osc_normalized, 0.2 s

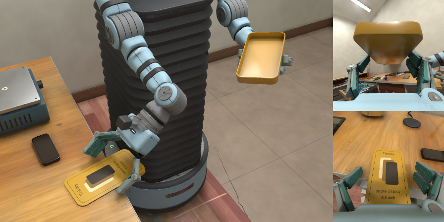R 513 -377 17, 8 -82 -57, -98 -17 10, 119. L 513 56 192, 46 -68 57, -74 -65 -18, 91. Camera 1048 -496 635, -68 36 -64, 47 88 0

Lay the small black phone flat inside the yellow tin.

[0.000, -0.001, 0.017, 0.000, 0.000, 0.000, -0.99, 0.000, 0.000, 0.000, 0.000, 0.000, 0.000, -0.20]
